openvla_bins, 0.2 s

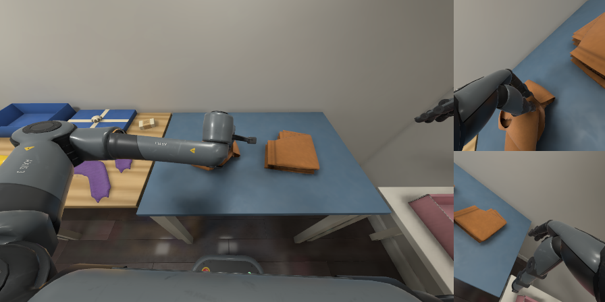R 482 -36 328, 0 64 77, 3 -77 64, 96, tips 17 -13 122, 29 106 123, 6 107 125, -18 107 121. L 7 -17 587, 1 62 78, -10 78 -62, 0, tips 15 -38 125, 24 -51 125, 6 -52 126, -13 -48 121. Base. Head 2 50. Camera 1301, 0 -64 -77

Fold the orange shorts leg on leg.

128 128 128 128 128 128 255 128 128 128 128 128 128 128 128 128 128 128 128 125 119 118 131 128 128 0 128 128 128 128 128 128 128 128 128 128 128 128 128 128 128 128 128
